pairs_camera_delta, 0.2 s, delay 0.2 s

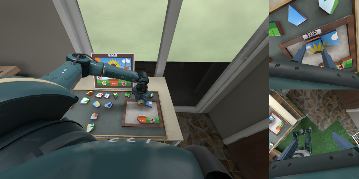R 444 36 87, 0 69 72, 85 38 -37, 110. L 41 88 665, 0 70 72, 81 42 -41, 51. Base. Head 32 46. Camera 1368, 0 -70 -72

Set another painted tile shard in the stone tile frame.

R: position x=+0 y=+0 z=+0 | L: position x=+1 y=+6 z=+7 grip=-10 | base forward=+0 left=+0 turn_left=+0.0 | head pan=-0.1 tilt=-0.1
